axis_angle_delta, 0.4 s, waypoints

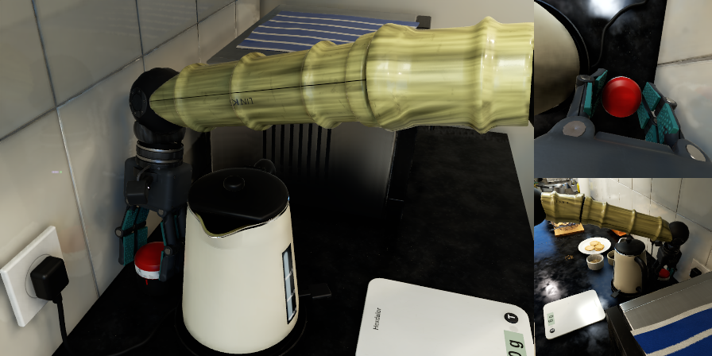R 383 -928 55, 25 -5 -97, -19 -98 0, 61. Camera 882 -609 536, -82 -24 -52, -29 96 1

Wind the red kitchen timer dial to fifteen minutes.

position: -0.1 -0.2 -1.0; rotation: 0.01 0.00 -1.00 18.1; gripper: 4.8
